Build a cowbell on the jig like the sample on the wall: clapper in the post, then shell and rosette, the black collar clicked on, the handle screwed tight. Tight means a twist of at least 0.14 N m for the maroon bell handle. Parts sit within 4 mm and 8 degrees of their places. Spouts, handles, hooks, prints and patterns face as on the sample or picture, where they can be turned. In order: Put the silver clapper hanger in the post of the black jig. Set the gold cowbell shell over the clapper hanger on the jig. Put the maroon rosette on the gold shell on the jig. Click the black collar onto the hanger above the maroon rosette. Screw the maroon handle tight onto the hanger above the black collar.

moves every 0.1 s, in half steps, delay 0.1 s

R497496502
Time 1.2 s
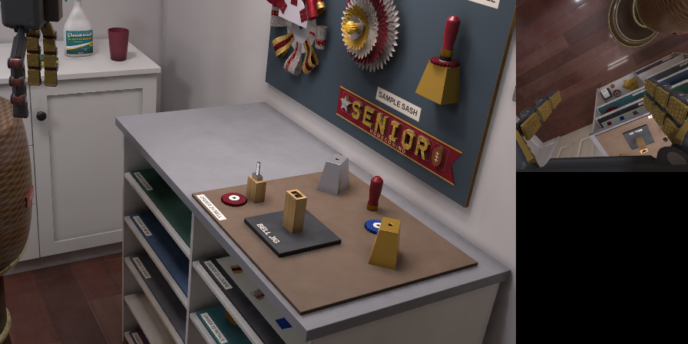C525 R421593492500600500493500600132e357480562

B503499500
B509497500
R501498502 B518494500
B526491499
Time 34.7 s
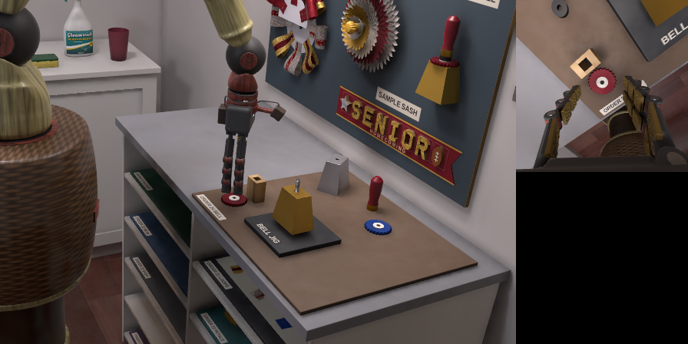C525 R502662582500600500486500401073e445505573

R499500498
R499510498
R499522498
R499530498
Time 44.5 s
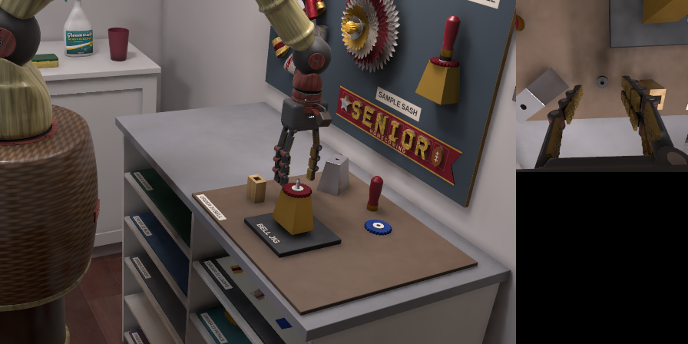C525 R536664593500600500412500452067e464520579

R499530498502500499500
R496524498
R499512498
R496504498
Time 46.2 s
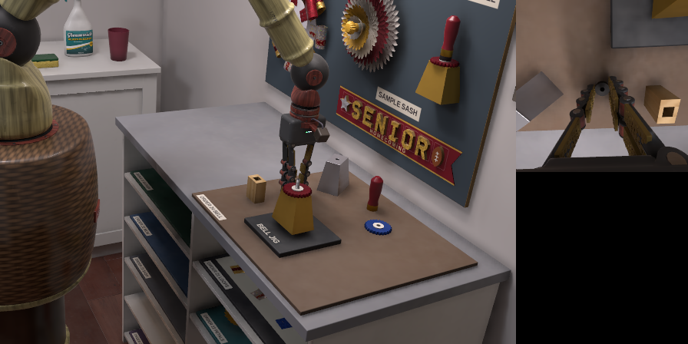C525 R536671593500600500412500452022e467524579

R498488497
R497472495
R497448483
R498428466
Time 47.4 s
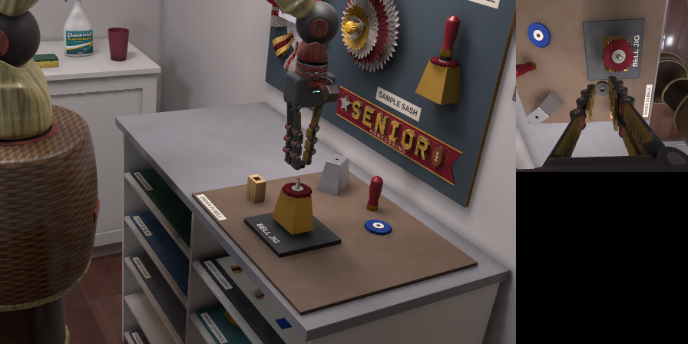C525 R534637561500600501412501452022e450504562

R493486436
R496496455
R497500476
R498500489
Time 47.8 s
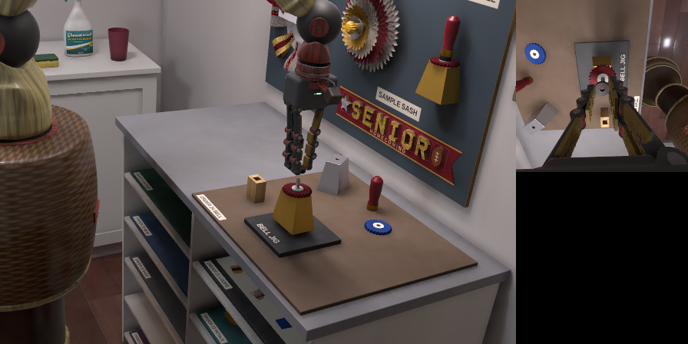C525 R533636551500600501412500452022e449503558

hold
hold
hold
hold
hold
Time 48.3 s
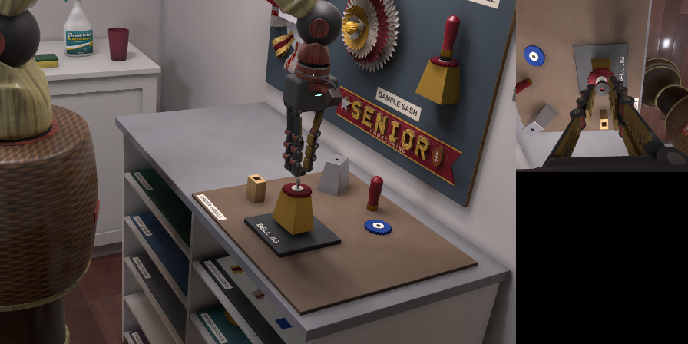C525 R533636551500600500412500452022e449503558

R497498502
hold
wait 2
R499504498
R499512498
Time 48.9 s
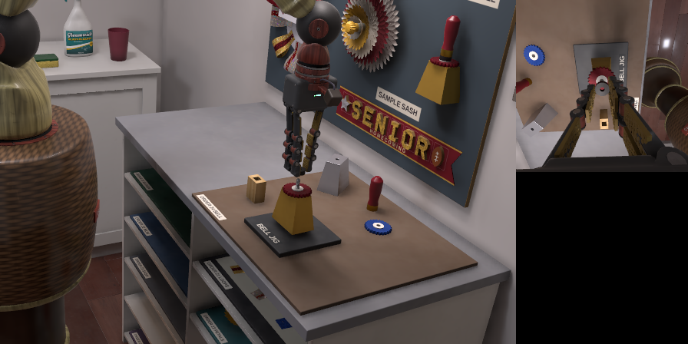C525 R533636551500600500412500452022e449504558

R497514499
R498512501
R498510501
R497508499
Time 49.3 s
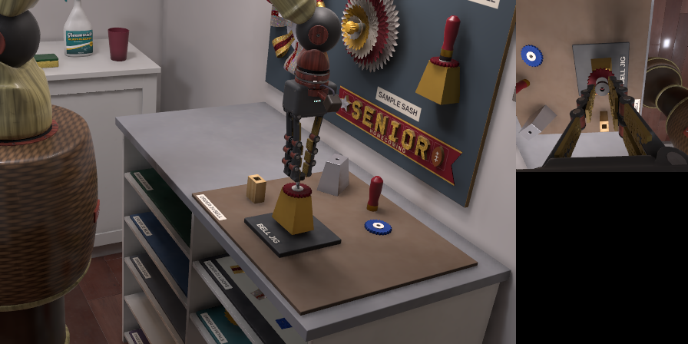C525 R533640551500600500412500452022e451505558

R497510499
R497514499
R499516498
R499512498
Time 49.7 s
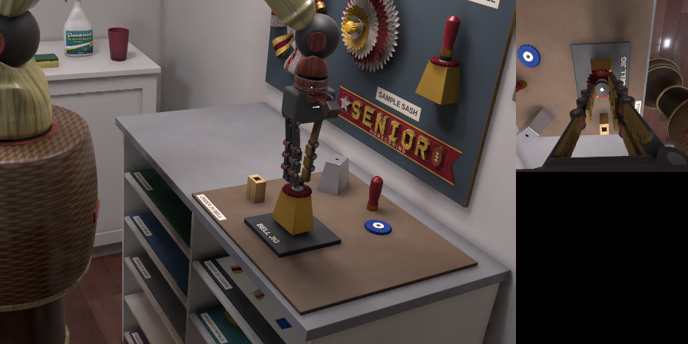C525 R533643551500600500412500452022e453507558

R497508499
R497506499
R497510499
R497514499
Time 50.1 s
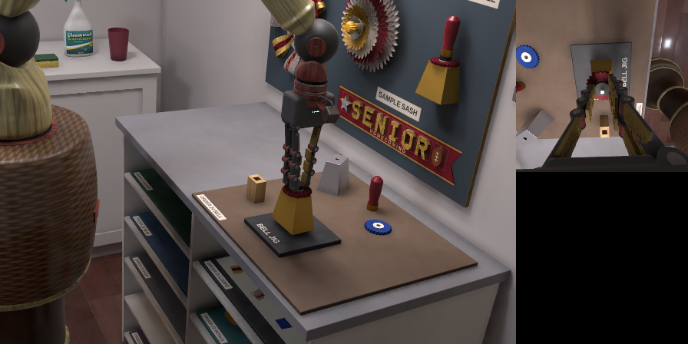C525 R533644551500600500412500452022e453507558

R497518499
R497520499
hold
hold
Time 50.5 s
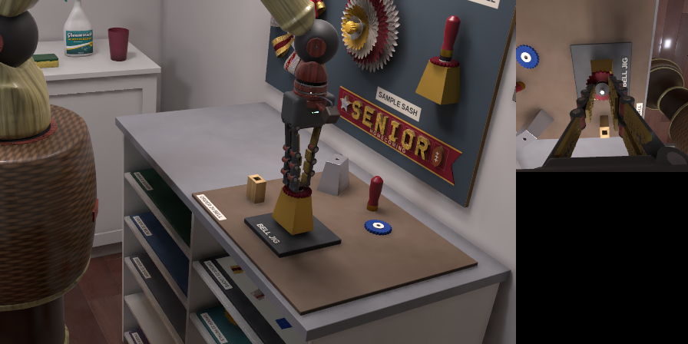C525 R533645551500600500412500452022e454508558

R497514499
R497508499
R496502500
R496496500
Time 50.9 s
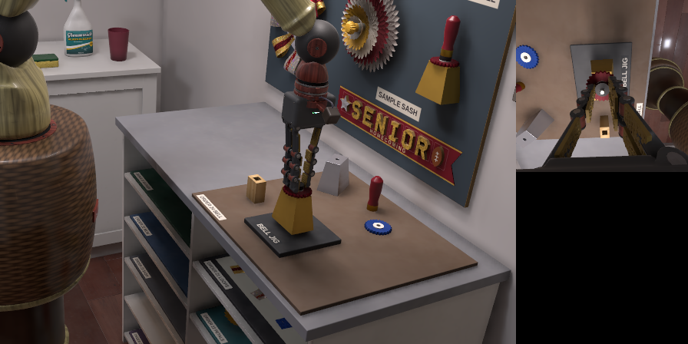C525 R533645551500600500412500452022e454508558

hold
hold
hold
hold
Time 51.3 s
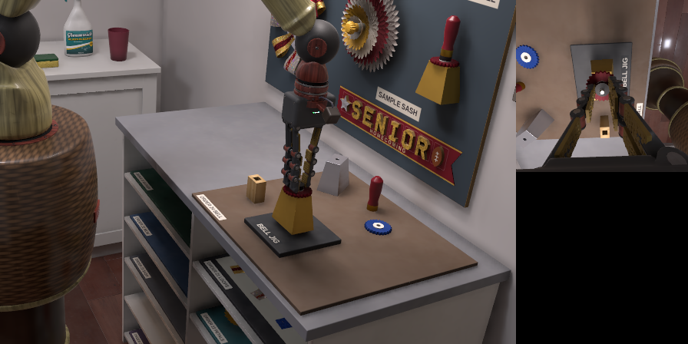C525 R533645551500600500412500452022e453507558

R494496499
hold
hold
R496496500500500500521
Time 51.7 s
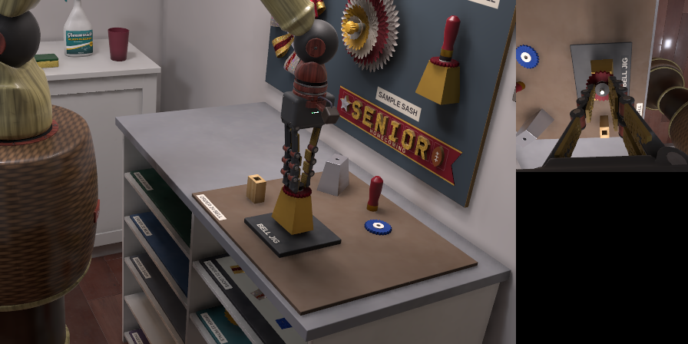C525 R533645551500600500412500452022e453507558

hold
hold
hold
hold
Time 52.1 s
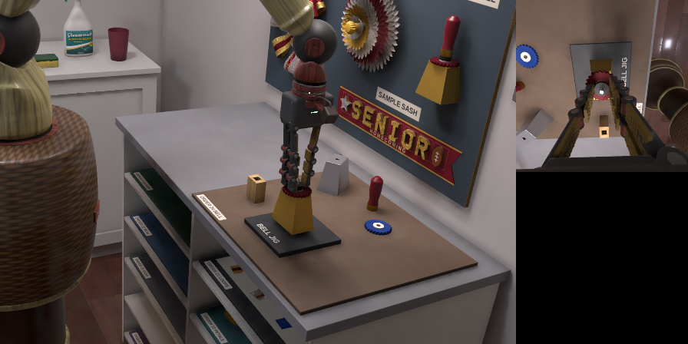C525 R532645551500600500412501452033e452507558

hold
R499496498
hold
R497494499
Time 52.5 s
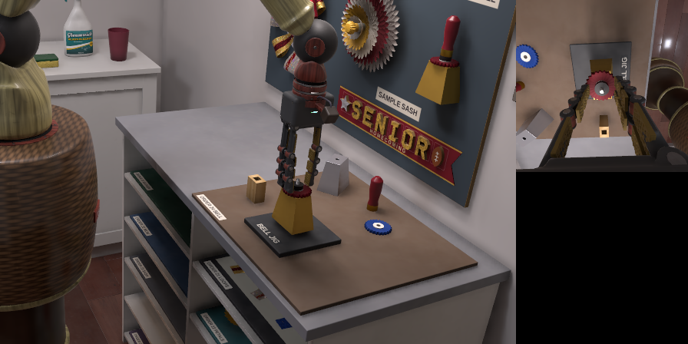C525 R533644551500600500412500452043e453507558

R497478499
R501458502500496500500
R511438507500490500500
R523432518500486500500
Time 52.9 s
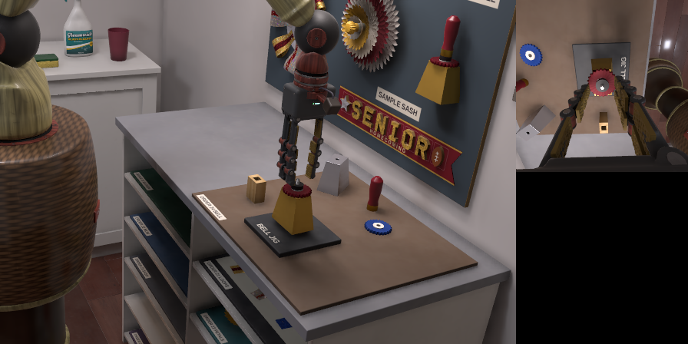C525 R534637552500600500414500449043e450504558

R547454534500482500500
R567486548501480502500
R578518557501478502500
R581534558500478500500
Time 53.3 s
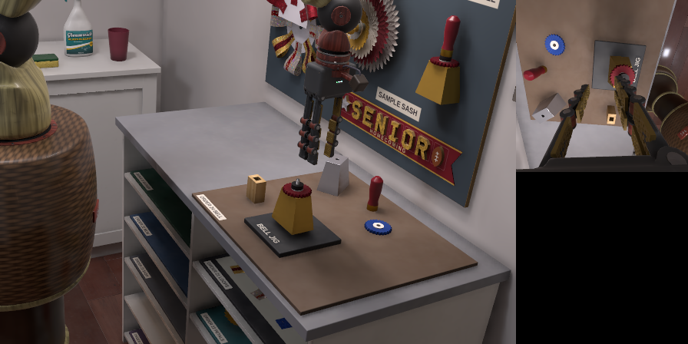C525 R547632561499600500423500437043e458509562

R578542557499478498500
R575542557501478497500
R575542557501478497500
R577540556501478497500
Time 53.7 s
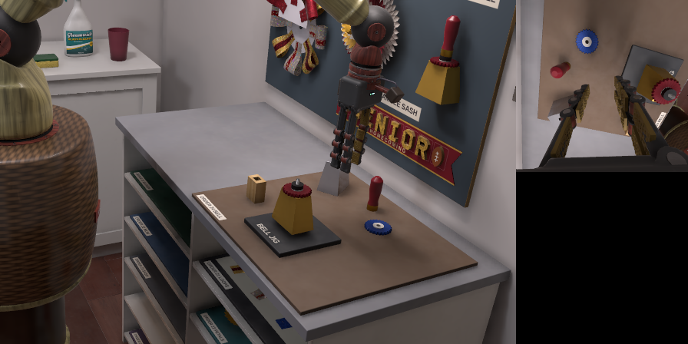C525 R565642574499600500434499425043e472523569

R572534552501480497500
R562524546501482497500
R545512531501486497500
R529502520502492496500
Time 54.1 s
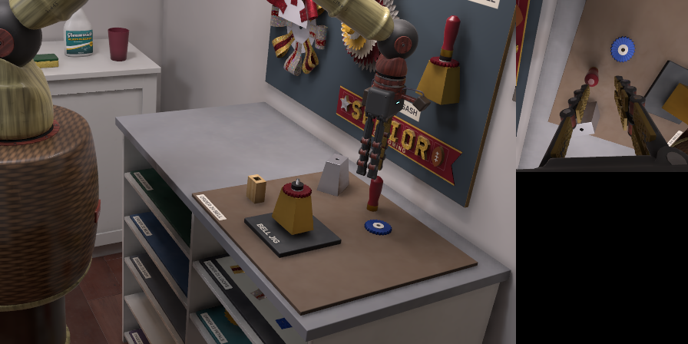C525 R579648584499600499445499417043e482538574

R513496509
R500496500502500499500
R498498497
hold
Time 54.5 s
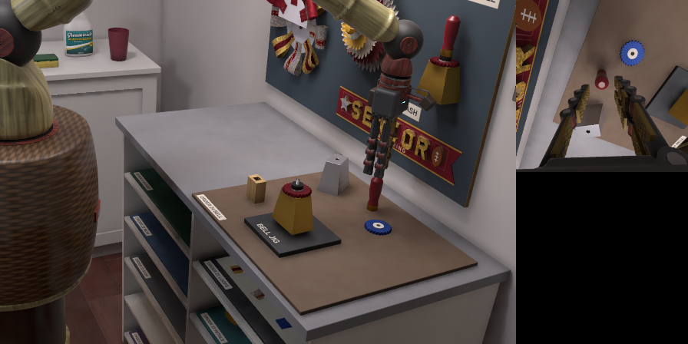C525 R580648585500600500446500416043e483539574

R499500498
R496510498
R496524498
R498540497
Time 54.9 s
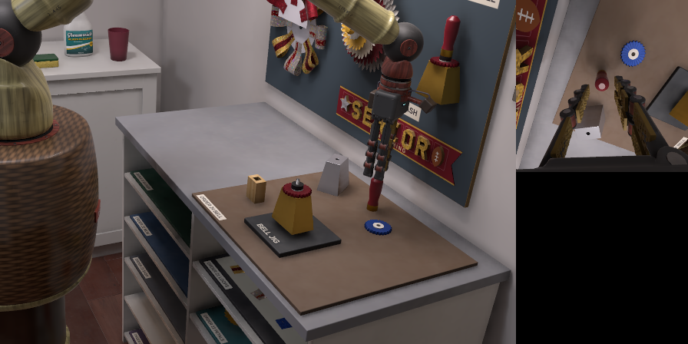C525 R580651585500600500446500416043e483541574

R499546498
R496538498
R496524498
R496508498
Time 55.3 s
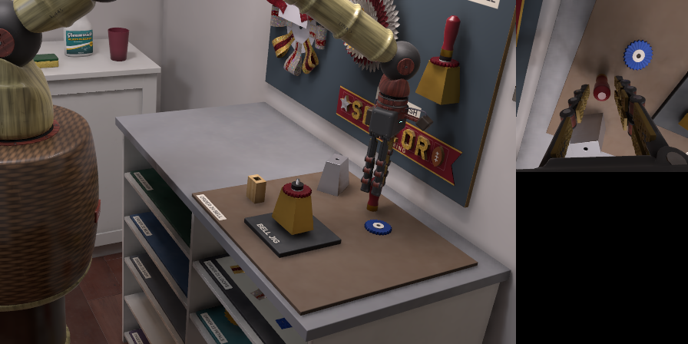C525 R581660585500600500446500416043e485545575

hold
R499496498
hold
R499496498500500500460
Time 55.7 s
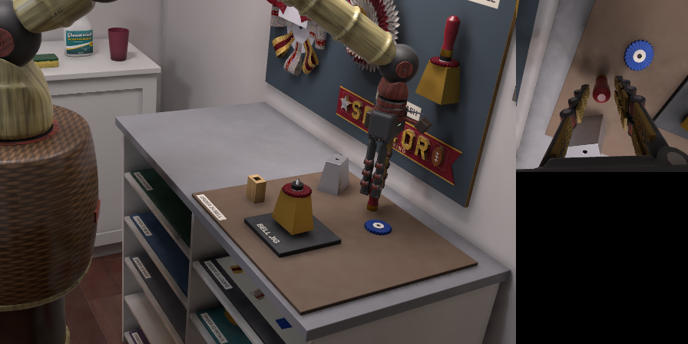C525 R581661585500600500446500416043e485546575

R497496499500500500460
R496496498500500500460
hold
hold
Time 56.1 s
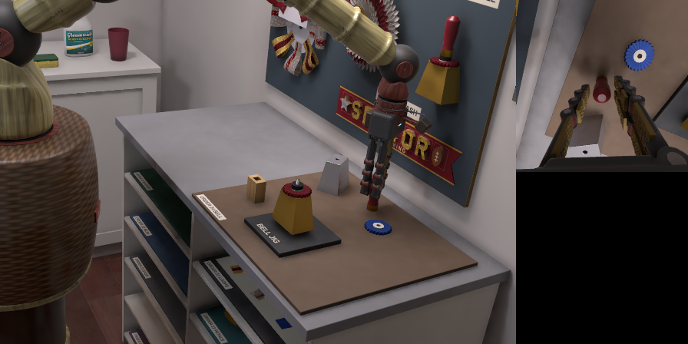C525 R581661585500600500446500416037e485546575

R499496498500500500463
hold
hold
R496496498
